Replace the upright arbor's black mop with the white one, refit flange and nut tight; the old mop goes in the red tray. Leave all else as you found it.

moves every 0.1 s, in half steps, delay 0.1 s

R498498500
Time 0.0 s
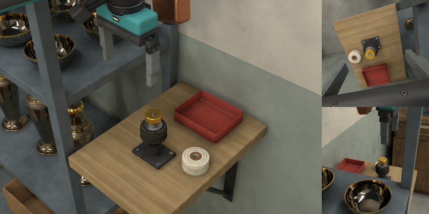C540 R489623421500600500429500571110

R498498500500506500500
R500502500500516500495
R502506500500534500500
R504512500500558500495
R508518501500578500500
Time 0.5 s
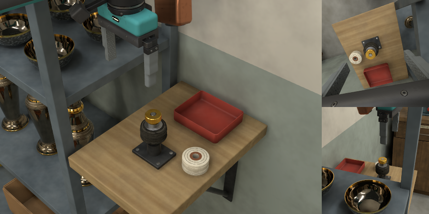C540 R489623421500600500434500576105

R508520499500594500496
R510522499500602500500
R508522501500606500495
R508522501500608500500
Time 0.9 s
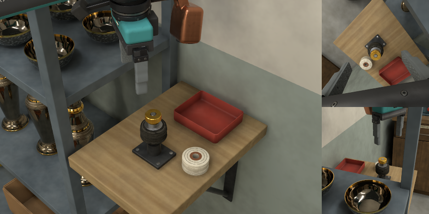C540 R491627421499600500476500597096

R510522501500608498495
R510522501500608498500
R510524501498608500495
R510524501500608500500
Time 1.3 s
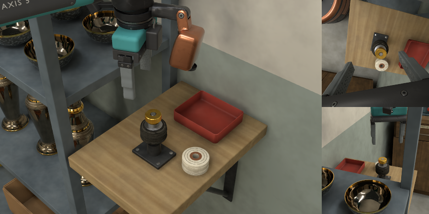C540 R493631421500600501536499593086

R512526501500608500495
R512524501500608500500
R510524501500608500496
R510524501500608500500
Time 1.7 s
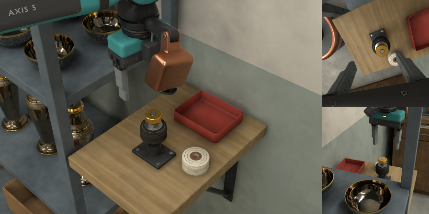C540 R495635421500600500583500556076

R510524501500608500495
R510522501500608500500
R510522501500608500496
R510522499500606500500
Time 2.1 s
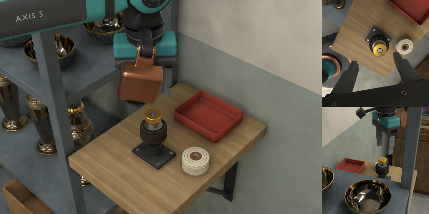C540 R497639422500600500600500499067

R510520499500604500500
R508518501500590500500
R506514501500572500497
R504510500500550500500
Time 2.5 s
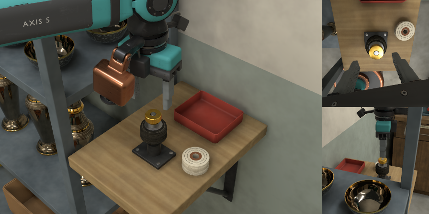C540 R499643422500600500583500444063

R502506500500532500500
R500502500500518500500
R498500500
hold
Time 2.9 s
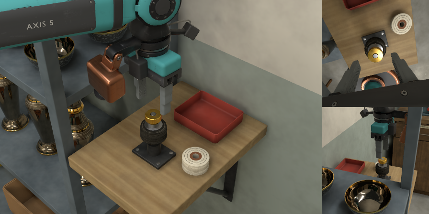C540 R499645422500600500567500426060

hold
hold
hold
hold
R496496500
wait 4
R496504498
R496514498502500500491
R496530498
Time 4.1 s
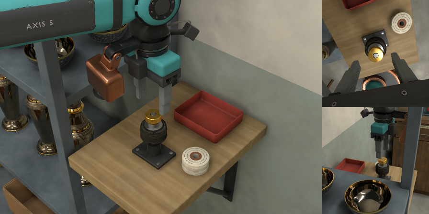C540 R499645422500600500567500425060

R498542498500500500493
R498542500
R498536500
R498524500
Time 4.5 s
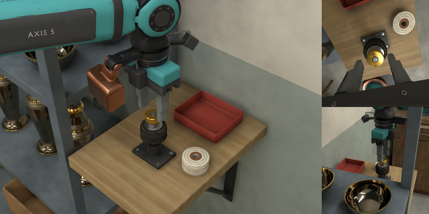C540 R499651422500600500567500425047

hold
R498506500
hold
R498500500500500500475
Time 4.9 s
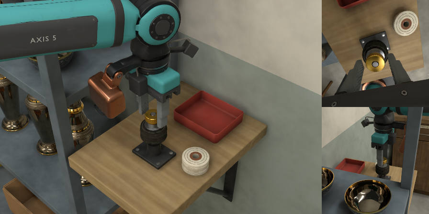C540 R499654422500600500567500425047

hold
hold
hold
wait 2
R496496500500464500500
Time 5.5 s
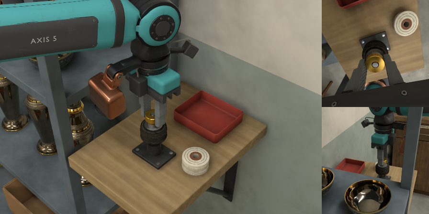C540 R499654422500600500567500425033

R496496500500426500500
R496496500500386500500
R496496500500364500500
R496496500500354500500
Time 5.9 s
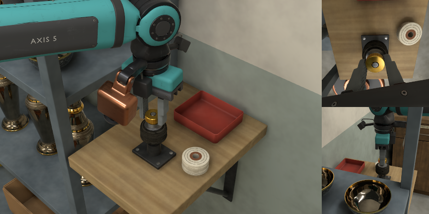C540 R499654422500600500590500457033

R496496500500350500500
R496496500500350500500
R496496500500350500500
R496496500500350500500
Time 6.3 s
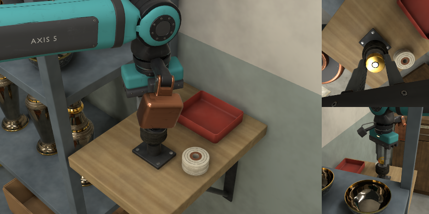C540 R499654422500600500593500537033

R496496500500350500500
R496496500500350500500
R494496499500350500500
R494496499500350500500
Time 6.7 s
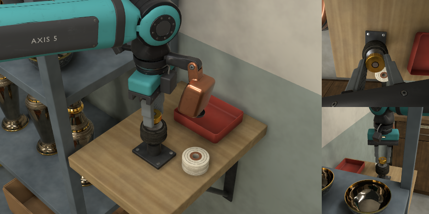C540 R499654422500600500535500594033

R494496499500350500500
R494496499500352500500
R494496499500352500500
R494496497500350500500
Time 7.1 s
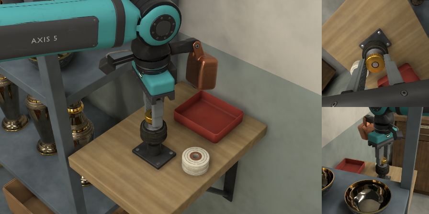C540 R499654422500600500454500589033

R494496497500354500500
R494496497500380500500
R494496497500412500500
R496498498500450500500
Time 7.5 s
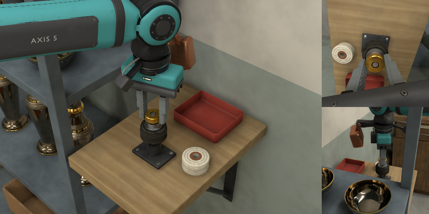C540 R499654422500600500406500533033

hold
hold
hold
hold
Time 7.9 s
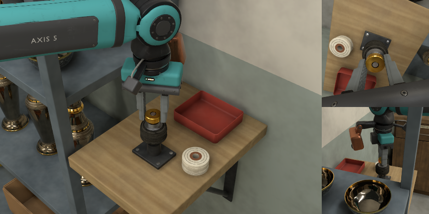C540 R499654422500600500402500518033

R498498500
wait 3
R496498498500536500510
R496498498500574500508
R496496498500614500500
R496496498500634500500
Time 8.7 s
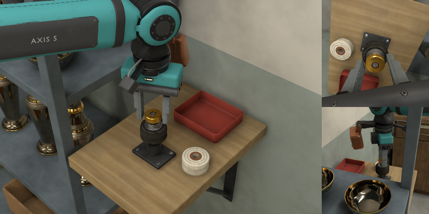C540 R499654422500600500405500532041

R498496500500644500500
R498498500500648500500
R498498500500648500500
R498498500500648500500
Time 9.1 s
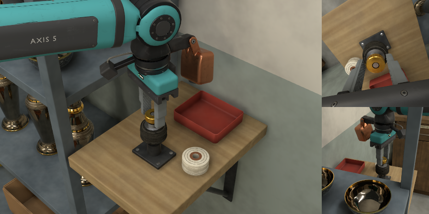C540 R499654422500600501454499589041

R496498500500648500500
R496498500498650500500
R498498500498650500500
R498498500500650500500
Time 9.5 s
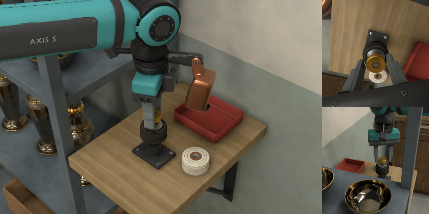C540 R499654422500600501535499594041

R498498500500648500500
R498496500500648500500
R498496500500648502500
R498496500500648502500
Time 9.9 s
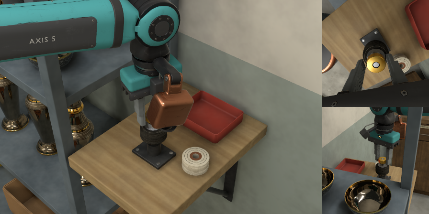C540 R499654422500600500596499527041

R498498500500648502500
R498498500500644500500
R498498500500618500500
R498498500500580500485
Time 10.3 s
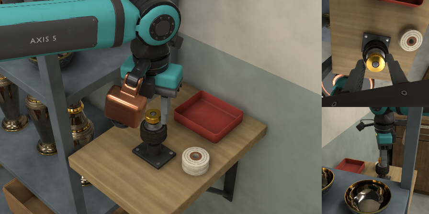C540 R499654422500600500590500457041

R498496500500512500500
R498498500500450500500
R498496500500398500500
R498496500500370500500
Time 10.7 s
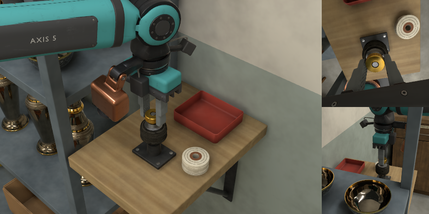C540 R499654422500600500578500437033

R498496500500356500490
R496496500500352500500
R496496500500352500500
R496496500500352500500
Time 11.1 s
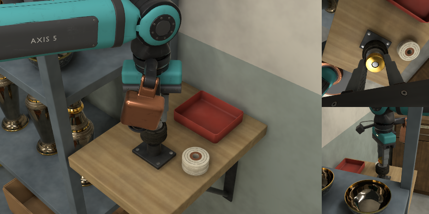C540 R499654422500600500600500507033

R496496500500352500500
R496496500500350500500
R496496500500350500500
R496496500500350500500
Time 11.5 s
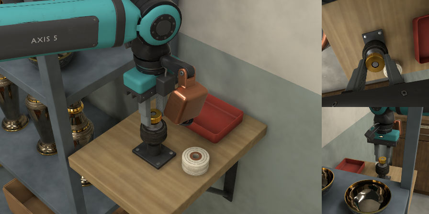C540 R499654422500600500562500579033

R496496500500352500500
R494496499500352500500
R494498499500352500500
R494498499500350500500
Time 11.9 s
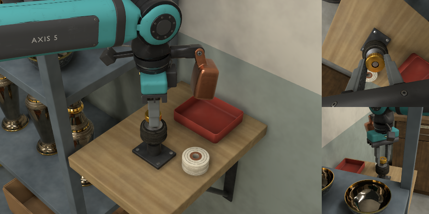C540 R499654422500600500483500599033

R494498499500350500500
R494498497500356500500
R496498498500382500500
R496498498500414500500
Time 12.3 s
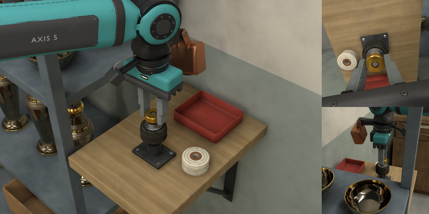C540 R499654422500600500416500554033

R496498498500450500500
hold
hold
hold
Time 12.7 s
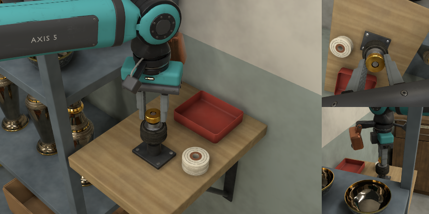C540 R499654422500600500402500518033

hold
R498498500500500500500
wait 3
R496498498500538500510
R496498498500576500508
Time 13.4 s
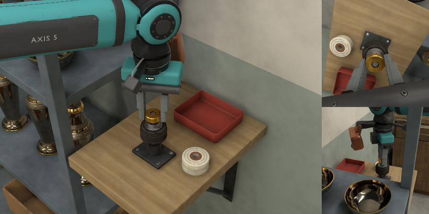C540 R499654422500600500401500517033

R496498498500616500500
R496496498500634500500
R498498500500644500500
R498496500500648500500
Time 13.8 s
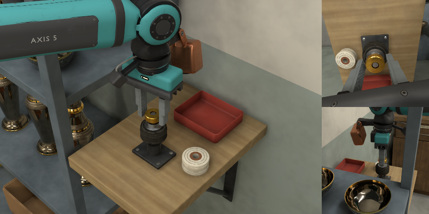C540 R499654422500600500423500563041

R498498500500648500500
R498498500500650500500
R496498500500648500500
R498498500498650500500
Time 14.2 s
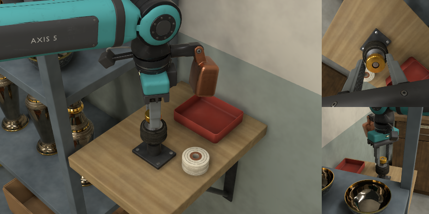C540 R499654422500600501494499600041

R498496500498648500500
R498498500498648500500
R498498500500648500500
R498498500500648500500
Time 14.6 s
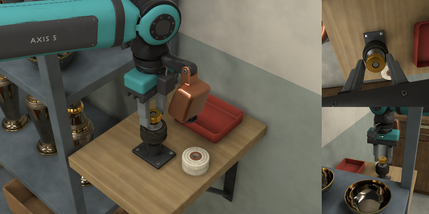C540 R499654422500600500570500571041

R498498500500650500500
R498496500500650500500
R498498500500650500500
R498496500500644500500
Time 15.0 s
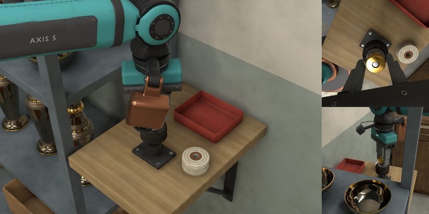C540 R499654422500600500600500496041

R498498500500618502500
R498498500500580502485
R498498500500512500500
R498498500500448500500
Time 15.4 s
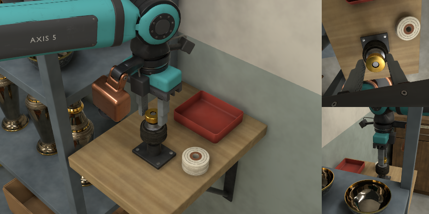C540 R499654422500600500574500433037

R496498500500396500500
R496496500500368500500
R496496500500356500500
R496496500500352500490
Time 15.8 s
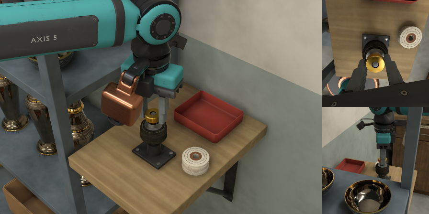C540 R499654422500600500594500467033

R496496500500352500500
R496496500500350500500
R496498500500350500500
R496498500500350500500
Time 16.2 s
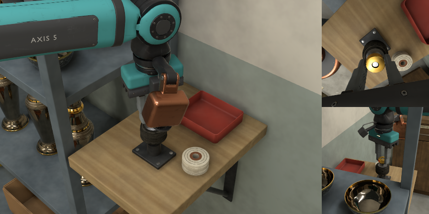C540 R499654422500600500589500547033

R496498500500352500500
R496498500500352500500
R496498500500350500500
R496498500500350500500
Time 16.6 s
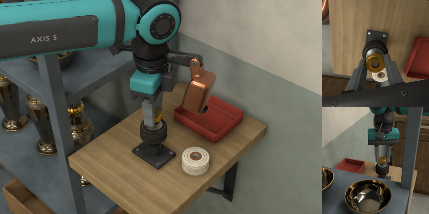C540 R499654422500600500525500597033

R496498500500350500500
R496498500500350500500
R496498500500350500500
R496498500500356500500
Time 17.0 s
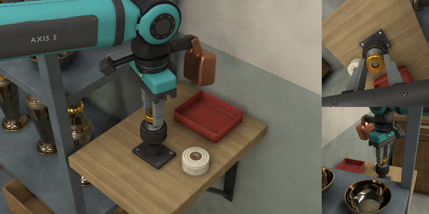C540 R499654422500600500445500584033

R496498500500382500500
R496498498500414500500
R496498498500450500500
hold
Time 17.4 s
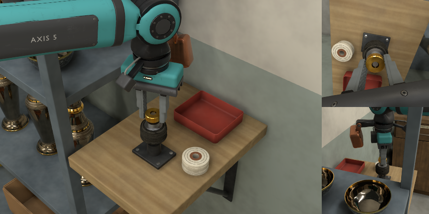C540 R499654422500600500404500528033

hold
hold
hold
R498498500
hold
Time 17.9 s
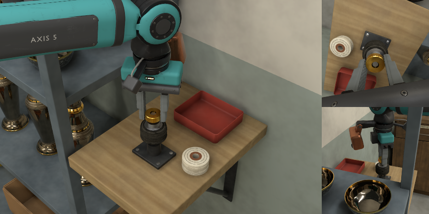C540 R499653422500600500402500518033

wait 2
R496498500500536500510
R496498498500574500508
R496498498500614500500
R498496498500634500500
R498498500500644500500
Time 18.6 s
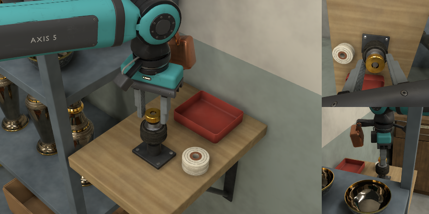C540 R499654422500600500412500547041

R498498500500648500500
R498498500500648500500
R498496500500650500500
R498496500498648500500
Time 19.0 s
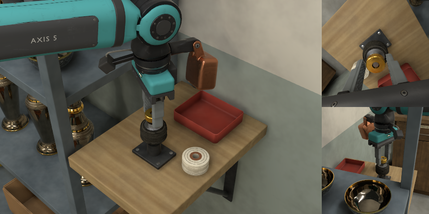C540 R499654422500600501474499596041

R498498500498648500500
R498498500498648500500
R498498500500650500500
R496498500500650500500
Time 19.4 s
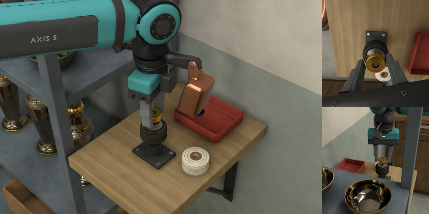C540 R499654422500600500554500584041

R496498500500648500500
R498498500500648500500
R498496500500648500500
R498496500500648500500
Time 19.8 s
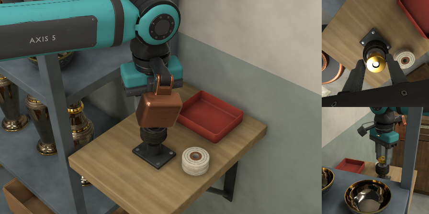C540 R499654422500600500599500517041

R498498500500644502500
R498498500500618502500
R498498500500580500485
R498498500500512500500
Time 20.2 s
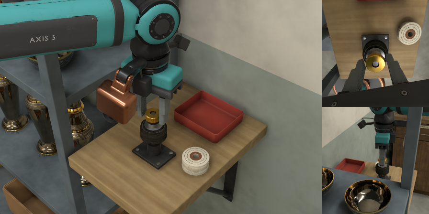C540 R499654422500600500577500436041

R498496500500450500500
R498496500500398500500
R498496500500370500500
R498496500500356500490
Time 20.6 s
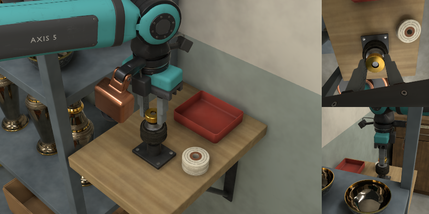C540 R499654422500600500586500449033

R498496500500352500500
R498496500500352500500
R498496500500352500500
R496496500500352500500
